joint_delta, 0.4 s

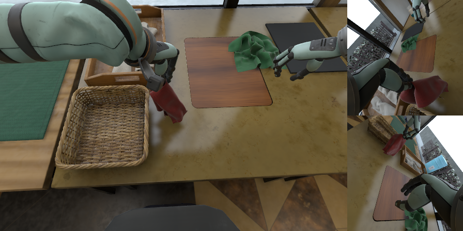R joints 34 72 3 113 122 -96 2, 491 -312 156, 9 -5 -99, 49 87 0, 23, tips 13 21 104, 18 57 105, 3 57 105. L joints 97 50 -66 121 87 -83 80, 482 -7 169, 2 -2 -100, -76 65 -3, 0, tips 10 -29 105, 19 -37 104, 4 -40 105. Torso joints 143. Base. Head -3 46. Camera 206 -5 482, 48 -4 -88, -5 -100 1

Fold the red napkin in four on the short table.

R496499501482505498488499t500500500i500500500m500500500 L475514510530454520494500t504483494i498506497m500504498 B500500500
